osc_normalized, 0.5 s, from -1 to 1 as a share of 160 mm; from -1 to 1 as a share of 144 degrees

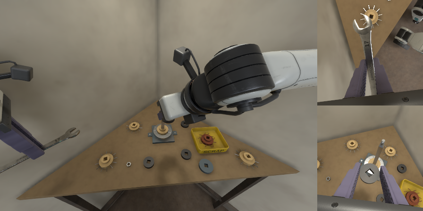R 429 -82 239, 60 17 -78, 26 -96 0, 45. L 359 290 222, 0 0 -100, -80 -60 0, 17. Base. Camera 154 -12 507, 77 -11 -64, -14 -99 0

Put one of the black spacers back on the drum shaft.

[0.530, -0.003, 0.115, 0.002, -0.002, 0.148, 0.46, 0.000, 0.000, 0.000, 0.000, 0.000, 0.000, 1.00, 0.000, 0.000, 0.000]
